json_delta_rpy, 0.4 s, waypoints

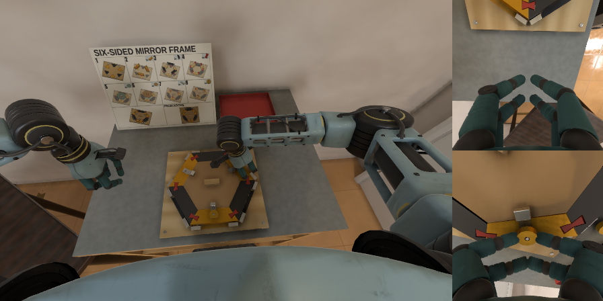R 403 -90 33, 10 -24 -97, 93 37 0, 18, tips 18 -17 108, 19 17 108, -19 6 103, -19 -6 103. L 340 290 140, 0 0 -100, -100 -1 0, 7, tips 19 12 131, 19 -11 131, -19 -12 131, -19 11 131. Base. Head -5 58. Camera 121 -5 588, 53 -5 -85, -9 -100 0

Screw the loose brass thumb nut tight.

{"right": {"position": {"x": -0.9, "y": -0.3, "z": -0.5}, "rotation": {"roll": 0.0, "pitch": 0.0, "yaw": -6.1}, "grip": 0.03, "thumb": {"thumb_x": 0.0, "thumb_y": 10.1, "thumb_z": -5.9}, "index": {"index_x": 0.0, "index_y": -15.7, "index_z": -10.4}, "middle": {"middle_x": 0.0, "middle_y": -3.6, "middle_z": -2.3}, "ring": {"ring_x": 0.0, "ring_y": 3.1, "ring_z": -2.4}}, "left": {"position": {"x": 0.2, "y": 0.3, "z": -0.2}, "grip": 0.07, "thumb": {"thumb_x": 0.0, "thumb_y": -0.9, "thumb_z": -0.9}, "index": {"index_x": 0.0, "index_y": 0.5, "index_z": -0.8}, "middle": {"middle_x": 0.0, "middle_y": -0.4, "middle_z": 0.1}, "ring": {"ring_x": 0.0, "ring_y": 0.4, "ring_z": 0.1}}, "base": {"forward": 0.1, "left": 0.1, "turn_left": 0.0}}
